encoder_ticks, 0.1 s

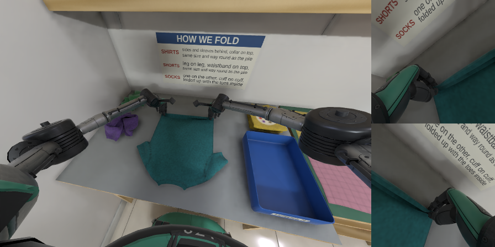R joints 81 13 -105 57 51 -46 66, 656 -49 28, 1 0 -100, 100 1 1, 0, tips 14 41 124, 21 54 126, 3 55 125, -13 53 122, -30 55 110. L joints 60 36 -66 66 43 -49 37, 655 235 28, 0 0 -100, -100 -1 0, 0, tips 15 -41 124, 19 -56 126, 4 -53 125, -13 -52 122, -29 -56 110. Torso joints 282. Base. Head 9 43. Camera 119 13 555, 66 11 -74, 15 -99 -1
2972,2200,859,2693,2632,1529,2793,0,14,41,124,21,54,126,3,55,125,-13,53,122,-30,55,110,2735,2454,1295,2799,2532,1492,2469,0,15,-41,124,19,-56,126,4,-53,125,-13,-52,122,-29,-56,110,282,0,0,2048,2147,2538

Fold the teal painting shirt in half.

2972,2201,859,2693,2632,1529,2793,34,15,19,124,20,73,125,4,71,125,-12,70,122,-28,73,110,2735,2454,1295,2799,2532,1492,2469,35,15,-18,125,21,-73,125,4,-70,125,-13,-75,123,-28,-72,110,282,0,0,2048,2145,2537
